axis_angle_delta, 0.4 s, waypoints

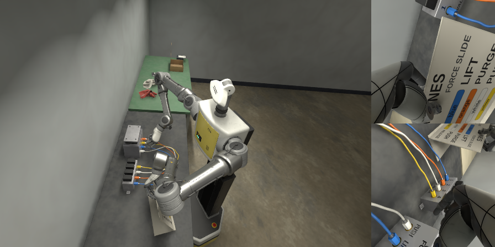R 369 -354 1023, 54 -46 -70, 41 87 -26, 42, tips 12 11 131, 16 91 132, 7 47 80, -11 44 71. L 457 96 1043, -14 69 -71, -87 26 43, 0, tips 17 -43 133, 25 -56 135, 5 -55 135, -11 -53 131. Base. Camera 642 624 2108, -39 -65 -65, -90 43 10

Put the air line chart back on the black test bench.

right position: 0.1 0.0 0.0; gripper: 4.2; thumb: 0.0 0.0 0.0; index: 0.0 0.0 0.0; middle: 0.0 0.0 0.0; ring: 0.0 0.0 -0.1
left position: -0.1 0.0 -0.6; rotation: -0.33 0.18 0.93 0.1; gripper: 0.0; thumb: 0.0 0.1 0.0; index: 0.0 -0.1 0.0; middle: 0.0 0.0 -0.1; ring: 0.0 -0.1 -0.1
base: 0.1 0.0 0.0
